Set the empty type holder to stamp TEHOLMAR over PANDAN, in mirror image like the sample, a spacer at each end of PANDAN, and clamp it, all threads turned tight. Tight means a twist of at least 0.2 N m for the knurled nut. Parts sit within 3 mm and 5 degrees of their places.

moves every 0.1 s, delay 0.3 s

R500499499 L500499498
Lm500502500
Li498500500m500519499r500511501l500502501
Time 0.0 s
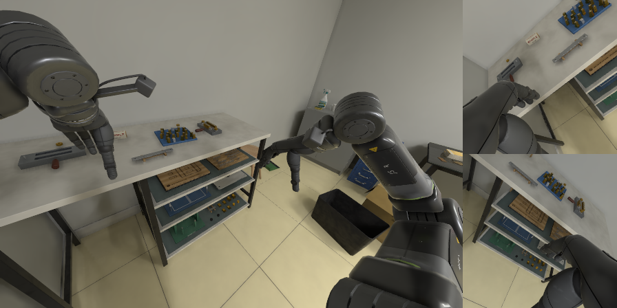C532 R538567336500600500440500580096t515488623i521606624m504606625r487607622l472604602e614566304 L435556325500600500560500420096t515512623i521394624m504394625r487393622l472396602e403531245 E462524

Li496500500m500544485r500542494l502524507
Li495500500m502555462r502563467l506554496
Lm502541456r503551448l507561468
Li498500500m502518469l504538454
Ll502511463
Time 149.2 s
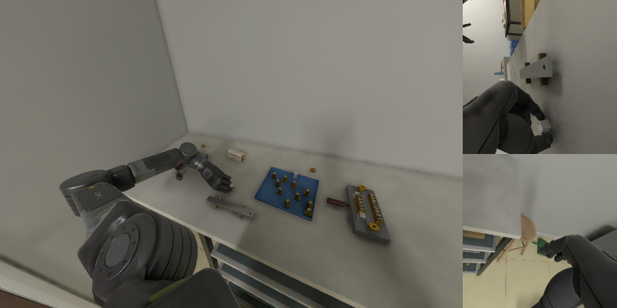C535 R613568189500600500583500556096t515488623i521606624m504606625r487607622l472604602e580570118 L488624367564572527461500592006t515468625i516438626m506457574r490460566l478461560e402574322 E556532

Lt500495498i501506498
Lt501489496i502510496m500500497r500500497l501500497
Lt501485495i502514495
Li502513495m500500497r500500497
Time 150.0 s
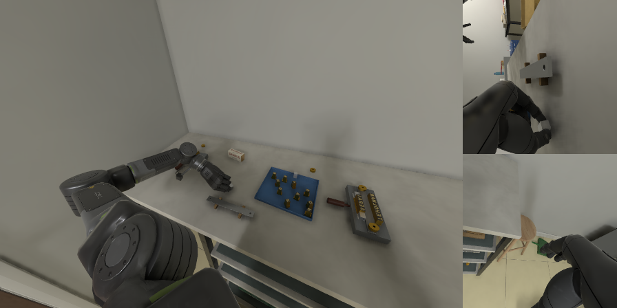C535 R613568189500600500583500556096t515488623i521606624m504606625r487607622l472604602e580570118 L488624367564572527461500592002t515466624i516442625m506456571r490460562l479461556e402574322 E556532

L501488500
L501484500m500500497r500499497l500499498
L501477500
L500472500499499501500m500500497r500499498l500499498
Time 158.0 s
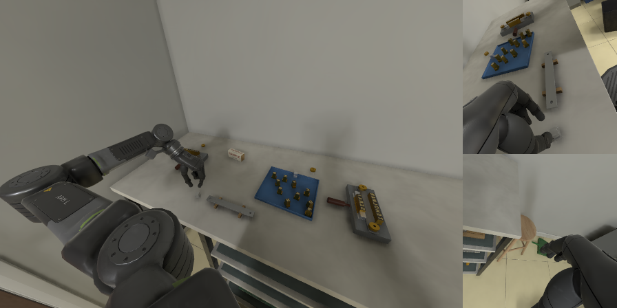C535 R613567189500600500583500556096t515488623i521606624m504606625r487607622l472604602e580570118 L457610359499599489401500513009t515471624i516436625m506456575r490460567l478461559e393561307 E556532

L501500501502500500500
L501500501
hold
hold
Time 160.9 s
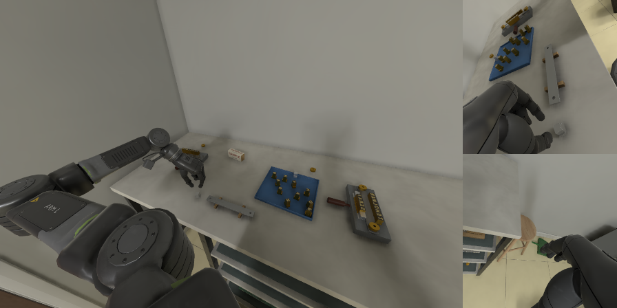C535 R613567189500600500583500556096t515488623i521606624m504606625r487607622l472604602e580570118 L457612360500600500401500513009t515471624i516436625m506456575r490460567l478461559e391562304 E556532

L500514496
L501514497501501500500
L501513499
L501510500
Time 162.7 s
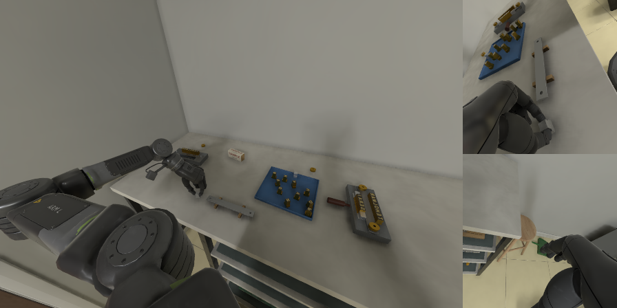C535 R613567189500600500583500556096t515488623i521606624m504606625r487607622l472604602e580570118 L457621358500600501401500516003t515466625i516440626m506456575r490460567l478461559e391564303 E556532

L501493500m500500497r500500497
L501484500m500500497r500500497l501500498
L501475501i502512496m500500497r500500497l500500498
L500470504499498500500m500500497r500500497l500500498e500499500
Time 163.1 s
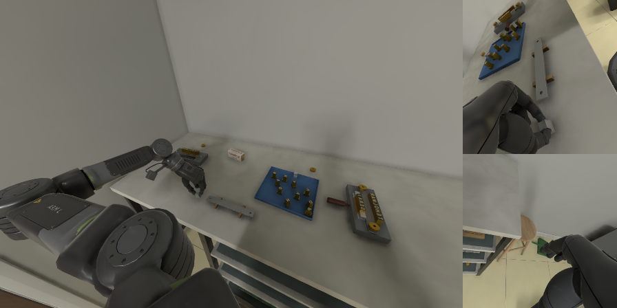C535 R613567189500600500583500556096t515488623i521606624m504606625r487607622l472604602e580570118 L457621358500600501401500516002t515465624i516441625m507456572r490460563l479460557e391564303 E556532

L498471510499494499500e500500500
L495478522500486498500t502488496m500500497r500499497l500499498
L491487536500478498500
L488495549500470497500m500500497l500499498
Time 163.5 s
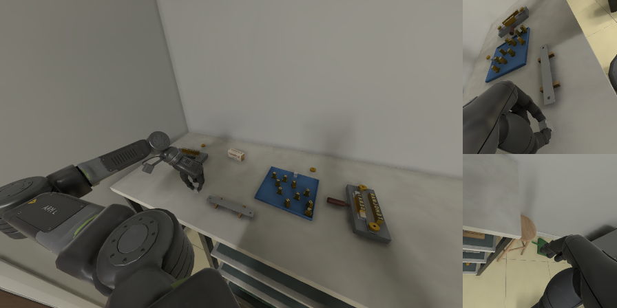C535 R613567189500600500583500556096t515488623i521606624m504606625r487607622l472604602e580570118 L457611359500600500401500514002t515465624i516441625m507456568r490460560l479460554e391563303 E556532

L485499557501465497500
L484500560502462496500m500499498r500499499l500499499
L484500561502461497500
L484500561503461497500
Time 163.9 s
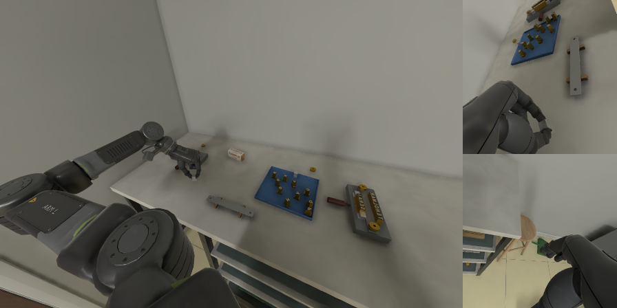C535 R613567189500600500583500556096t515488623i521606624m504606625r487607622l472604602e580570118 L453606374504600500402504482002t515465624i516441625m507456565r490459557l478459552e392561305 E556532

L485500561503461497500m500500499r499499499
L486501557504463498500
L488504551504467498500e511489520
L491505539504475499500
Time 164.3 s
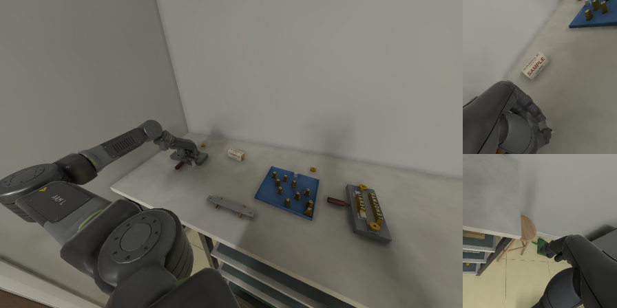C535 R613567189500600500583500556096t515488623i521606624m504606625r487607622l472604602e580570118 L447607398507600505424509435002t515465624i516441625m507455563r490458557l478458551e395557312 E556532

L494505526503484500500
L498503513501492501500
L500501505501496500500
hold
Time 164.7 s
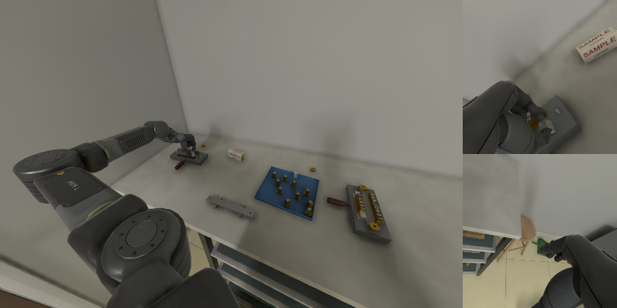C535 R613567189500600500583500556096t515488623i521606624m504606625r487607622l472604602e580570118 L442608416507599512456514411002t515465624i516441625m507455563r490458556l478458551e399554319 E556532

hold
hold
L501500500500500501500
L500502500500499502500
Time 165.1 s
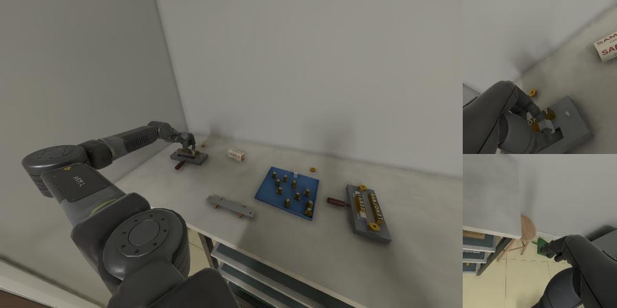C535 R613567189500600500583500556096t515488623i521606624m504606625r487607622l472604602e580570118 L442609419506599513461515409002t515465624i516441625m507455563r490458556l478458551e400554320 E556532

L501504499501498503500
L501505498502497503500
L501505498
L501505499
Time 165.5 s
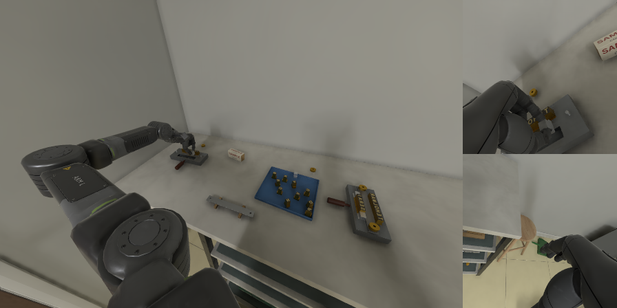C535 R613567189500600500583500556096t515488623i521606624m504606625r487607622l472604602e580570118 L441610419505599513462514409002t515465624i516441625m507455563r490458556l478458551e400553320 E556532

L501505500
L502506500
L502505500500500501500
L502505500
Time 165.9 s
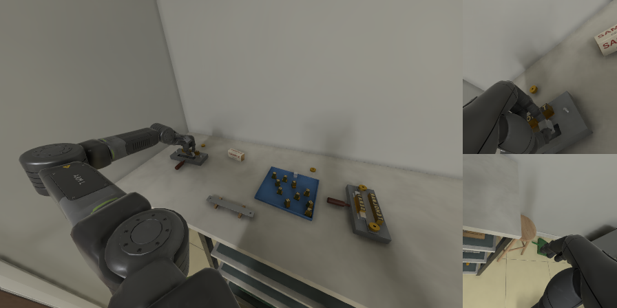C535 R613567189500600500583500556096t515488623i521606624m504606625r487607622l472604602e580570118 L441612418502599515463515408002t515465624i516441625m507455563r490458556l478458551e400552320 E556532

L501505500
L501504499
L500502498
L500501498499500500500
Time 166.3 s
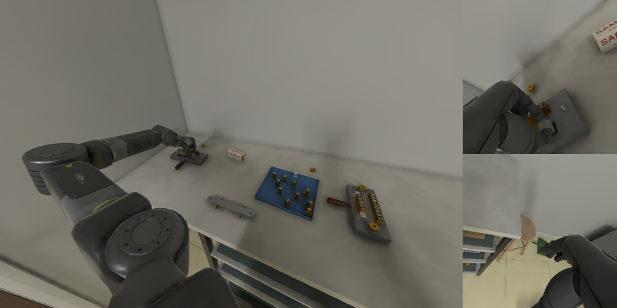C535 R613567189500600500583500556096t515488623i521606624m504606625r487607622l472604602e580570118 L442615418502599515463515408002t515465624i516441625m507455563r490458556l478458551e400552320 E556532

L500502500496500501500
L502503501494500503500
L503504502492500504500
L504504502492500504500
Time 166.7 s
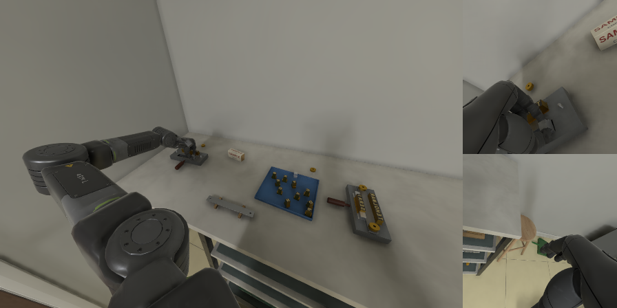C535 R613567189500600500583500556096t515488623i521606624m504606625r487607622l472604602e580570118 L441616418502599514463514408002t515465623i516441625m507455563r490458556l478458551e400552321 E556532

L503503501493500503500
L502502501
L501501500
hold
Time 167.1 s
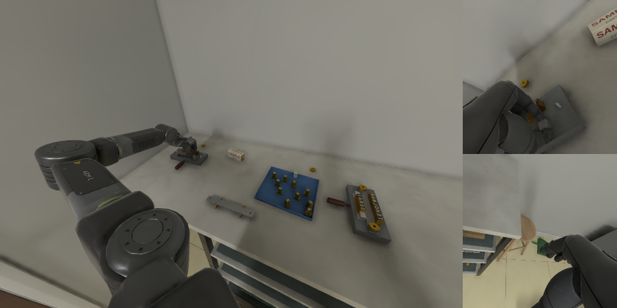C535 R613567189500600500583500556096t515488623i521606624m504606625r487607622l472604602e579570118 L442617418497600505463503407002t515465623i516441625m507455563r490458556l478458551e403553325 E556532

hold
L501500500t501491498i501510497r500499500
L501499500t501497499i501504499
Lt500501500i500499500r500501500
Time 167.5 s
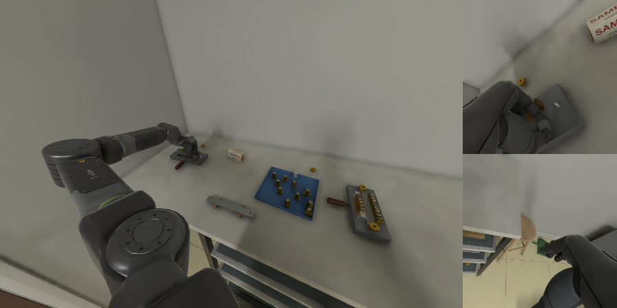C535 R613567189500600500583500556096t515488623i521606624m504606625r487607622l472604602e579570118 L442618418497600503463501407002t515465623i516441625m507455563r490458556l478458551e404553326 E556532

Li500499500r500501500
Lt500502500i500498500
Lt500502500i499498500
hold
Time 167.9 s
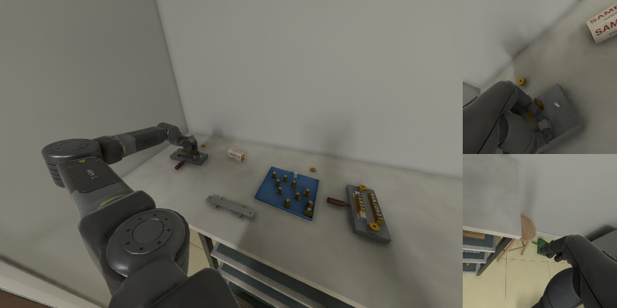C535 R613567189500600500583500556096t515488623i521606624m504606625r487607622l472604602e580570118 L442618418496600503463501407004t515466624i516439625m507455563r490458556l478458551e404553326 E556532

Li499498500
Li500498500
L501497500t500499500i500499500
L501492500
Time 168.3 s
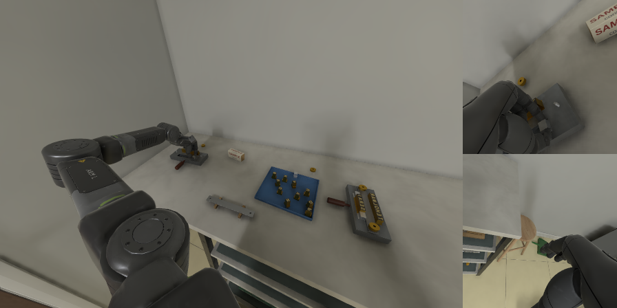C535 R613567189500600500583500556096t515488623i521606624m504606625r487607622l472604602e580570118 L442618418496600503463501407007t515468624i515438625m507455563r490458556l478458551e404553326 E556532

L502485499t500501500m500500502r500501502l500501501
L503479499m500503504r500502503l500500503
L508479495t500502500i500499500m500500505r500501506l500501504
L517484488m500502506
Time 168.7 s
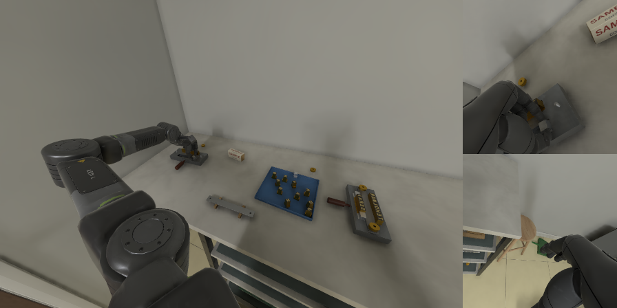C535 R613567189500600500583500556096t515488623i521606624m504606625r487607622l472604602e580570118 L442616418497600503463501407007t515468624i515437625m507455563r490458556l478458551e404552325 E556532

L529492480499501500500m499500507r500500503l501503504
L540496472499502500500t500501500r500500502l501502503
L547499466499503500500m499499504r500500502l501501503e498499497
L551499463500503500500r500500502
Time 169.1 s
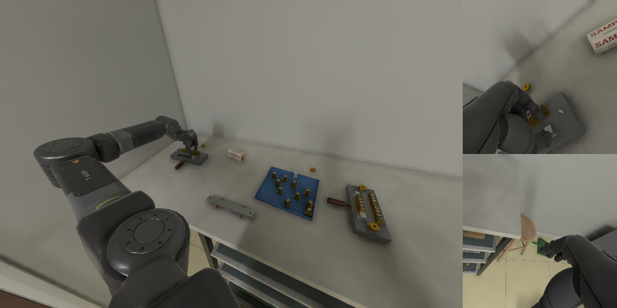C535 R613567189500600500583500556096t515488623i521606624m504606625r487607622l472604602e580570118 L446609415496600503463501407008t515469624i515436625m507457569r490460562l478459555e402550323 E556532

L552500462500503499500r500500502l500500502
L553500461499503499500m500500501r500500502
L552500462499503499500
L552500462499503500500t500500501
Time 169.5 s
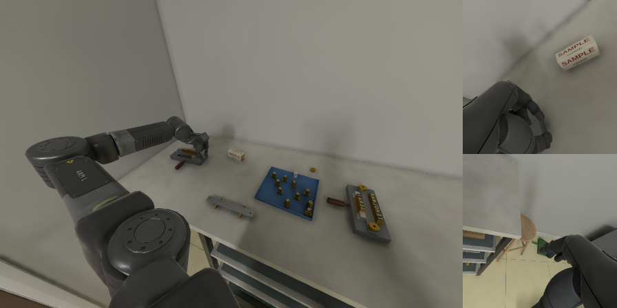C535 R613567189500600500583500556096t515488623i521606624m504606625r487607622l472604602e580570118 L464609402496600502459501409009t515470624i516436625m506457574r490460565l479461559e402550323 E556532

L552500462499503500500
L553500462499503499500e519512523
L553500462499503499500
L552500462499503500500
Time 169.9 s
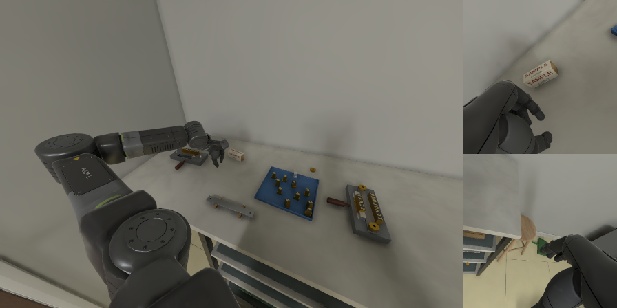C535 R613567189500600500583500556096t515488623i521606624m504606625r487607622l472604602e579570118 L484609387497600502456500410009t515470624i516436625m506457574r490460566l478461560e406550328 E556532

L552500462499503500500
L552500463499503500500
L553500462500503499500
L552500462500503500500
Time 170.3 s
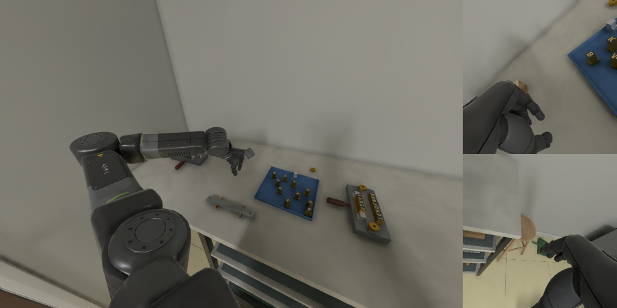C535 R613567189500600500583500556096t515488623i521606624m504606625r487607622l472604602e579570118 L504609371498600501452500412009t515470625i516436625m506457574r490460566l478461560e417556339 E556532

L552501462499503500500
L552500462499503500500e565517524
L551500463499503499500e568514517
L551500463500503499500e569512512
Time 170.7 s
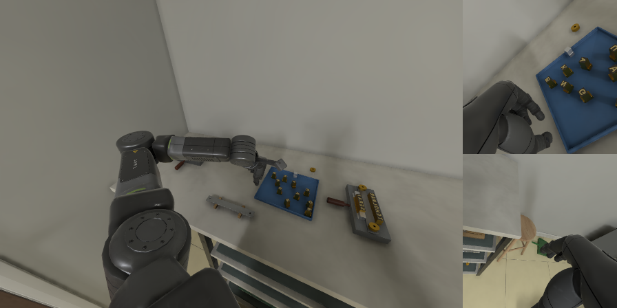C535 R613567189500600500583500556096t515488623i521606624m504606625r487607622l472604602e579570118 L524609356498600501449500414009t515470625i516436625m506457574r490460566l478461560e438564351 E556532

L548503464e566513507
L543506468500502500500e561512501
L532507476500502500500e544510498
L520506485e528506497
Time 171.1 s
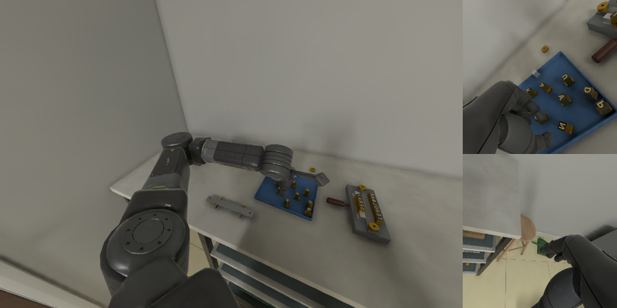C535 R613567189500600500583500556096t515488623i521606624m504606625r487607622l472604602e579570118 L544610341499600500445500416009t515470625i516436625m506457574r490460566l478461560e464569357 E556532

L509504493
L503502497
hold
hold
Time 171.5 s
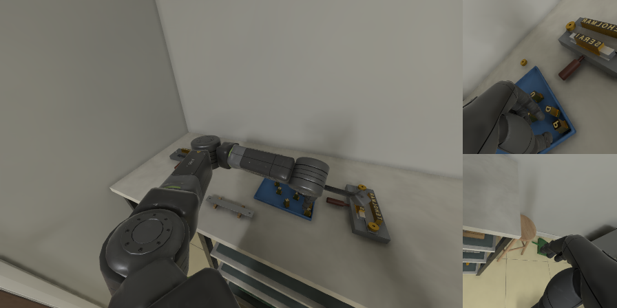C535 R613568189500600500583500556096t515488623i521606624m504606625r487607622l472604602e579570118 L556612332499600500444500417009t515470625i516436625m506457574r490460566l478461560e477572356 E556532

hold
hold
hold
L498499501
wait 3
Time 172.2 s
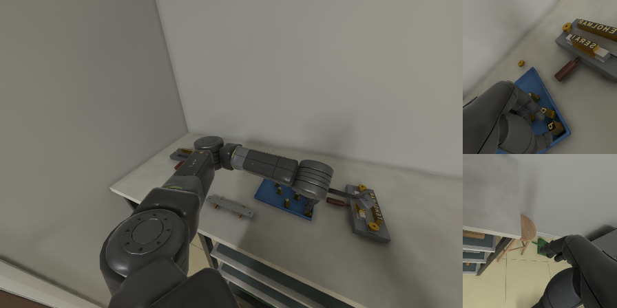C535 R613568189500600500583500556096t515488623i521606624m504606625r487607622l472604602e579570118 L556613331499600500444500417009t515470625i516436625m506457574r490460566l478461560e477572356 E556532

L502504500
L503509500499501499500
L503513500
L502513500
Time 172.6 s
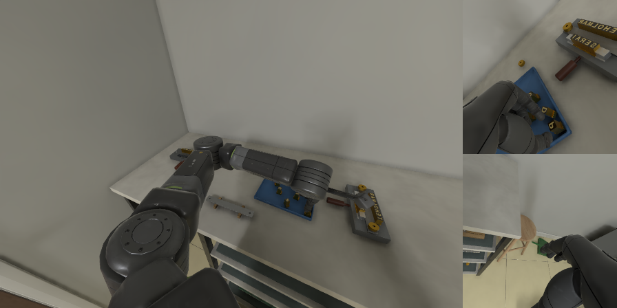C535 R613568189500600500583500556096t515488623i521606624m504606625r487607622l472604602e579570118 L556613331499600500444500417009t515470625i516436625m506457574r490460566l478461560e477572356 E556532

L501510500
L500507501
hold
hold
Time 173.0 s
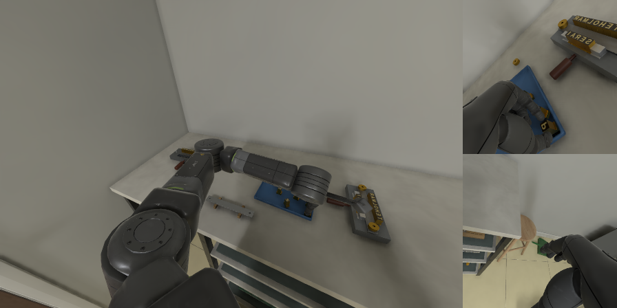C535 R613568189500600500583500556096t515488623i521606624m504606625r487607622l472604602e579570118 L557618331500600499443499418009t515470625i516436625m506457574r490460566l478461560e477575355 E556532

hold
Lt500494500i500503501
hold
Lt500494500i500505500
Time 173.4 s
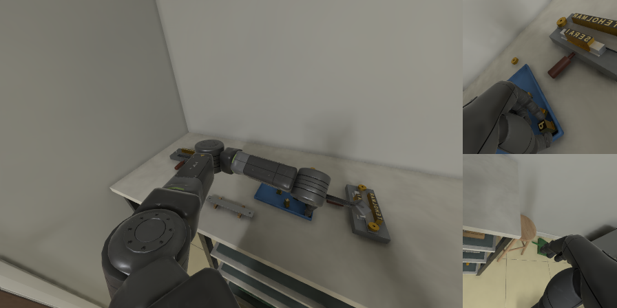C535 R613568189500600500583500556096t515488623i521606624m504606625r487607622l472604602e579570118 L557619331500600500443500418009t515470625i516436625m506457574r490460566l478461560e477575355 E556532

Lt500494500i500507500
Lt500496499i500505499
Lt501490496i502510496m500500498r500500498l501499498
Lt502485494i503515494m500500497r500500497
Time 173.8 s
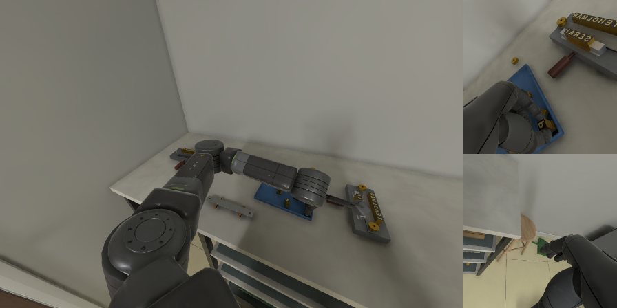C535 R613568189500600500583500556096t515488623i521606624m504606625r487607622l472604602e579570118 L557619331500600499443500418002t515465625i515439626m506457574r490460566l478461560e477575355 E556532

Lt502484494l501500497
L500497500m500500497r500500497l501500497
L500492500i502515495m500500497r500500497
L500485500m500500497r500500497l500500498
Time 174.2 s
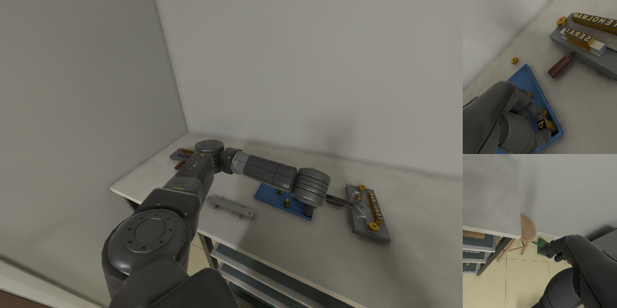C535 R613568189500600500583500556096t515488623i521606624m504606625r487607622l472604602e579570118 L557619331500600499443499418001t515464624i516441626m506457572r490460564l479460558e477575355 E556532

L499478500m500500497r500500497l500500498
L499477500500502500500
L500482500500505500500m500500497r500499497l500499498
L499490501500513500500
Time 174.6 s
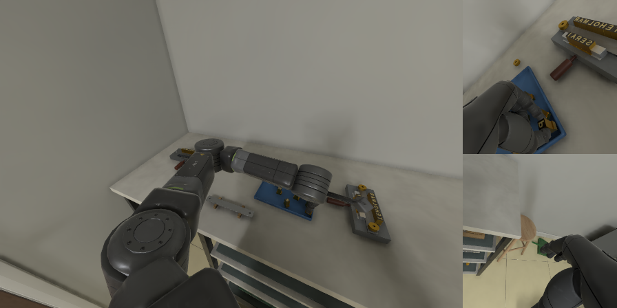C535 R613568189500600500583500556096t515488623i521606624m504606625r487607622l472604602e579570118 L557614331500600499443500418001t515464624i516440626m506456569r490460560l479461555e478573356 E556532

L499496501500523499500m500500497r500499498l500499498
L499498501500533499500e468492502
L499500501500539500500m500499498r500499499l500499499
L499499501500543500500
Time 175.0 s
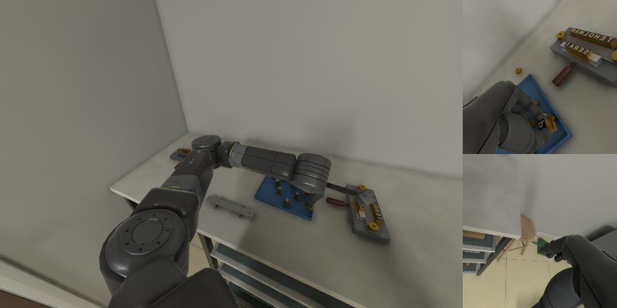C535 R613568189500600500583500556096t515488623i521606624m504606625r487607622l472604602e579570118 L557609331500600500430500428001t515464624i516440626m506456565r490459558l479459552e473571357 E556532

L500500500499545499500
L500499501499545499500m500499499r499499499
L500499501499545499500
L500499501500545499500
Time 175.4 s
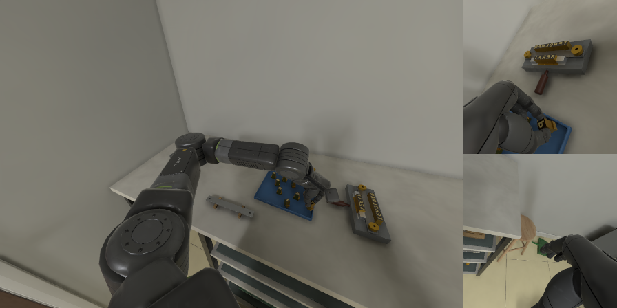C535 R613567189500600500583500556096t515488623i521606624m504606625r487607622l472604602e579570118 L557609331499600500403499477001t515464624i516440626m506455564r490458557l478459551e461568357 E556532

L500500500500545499500
L500500500500545500500
L500500500500545500500
L500499500500542499500e527502501
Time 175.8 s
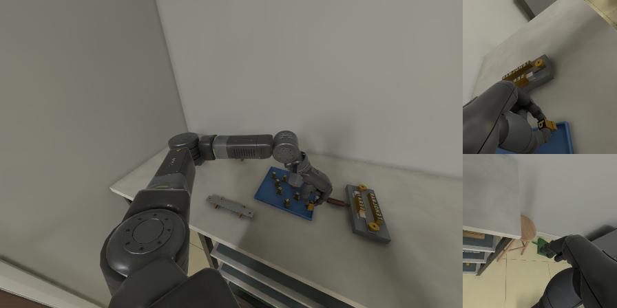C535 R613567189500600500583500556096t515488623i521606624m504606625r487607622l472604602e579570118 L557609331500600500407500536002t515464624i516440626m506454563r490458556l478458551e460569356 E556532

L500501500500538499500
L500501500500529500500
L500502500500519500500
L499504500500510500500
